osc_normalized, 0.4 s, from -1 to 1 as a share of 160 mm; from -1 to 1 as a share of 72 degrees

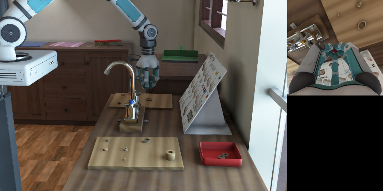R 570 281 925, 0 1 -100, 97 23 1, 11, tips 0 -15 146, 12 -4 146, 8 10 146, -8 11 146, -15 -4 146. Base. Camera 678 -1242 1352, -8 95 -30, 100 8 0

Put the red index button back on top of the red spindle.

[-0.231, -0.278, 0.116, -0.004, -0.003, 0.223, 1.00, 0.000, 0.000, 0.000, 0.000, 0.000, 0.000, 0.000, 0.000, 0.000, 0.000, 0.000, 0.000, 0.000, 0.000, 0.000, 0.000, 0.000, 0.000]
